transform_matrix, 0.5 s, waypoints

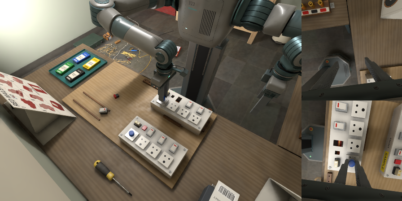R 516 47 101, 0 0 -100, 100 -1 0, 22. L 363 417 167, 0 0 -100, 100 0 0, 90. Base. Camera 950 320 727, -48 -39 -79, -60 80 -3
right matrix: 0.009 1.000 0.002 0.516 1.000 -0.009 -0.001 0.047 -0.001 0.002 -1.000 0.101; gripper: 0.022
left matrix: -0.002 1.000 0.000 0.363 1.000 0.002 0.000 0.417 0.000 0.000 -1.000 0.167; gripper: 0.090
base: 0.000 0.000 0.000

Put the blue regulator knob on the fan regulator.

right matrix: 0.010 1.000 0.002 0.516 1.000 -0.010 0.000 0.047 0.000 0.002 -1.000 0.095; gripper: 0.000
left matrix: -0.002 1.000 -0.001 0.363 1.000 0.002 0.000 0.417 0.000 -0.001 -1.000 0.167
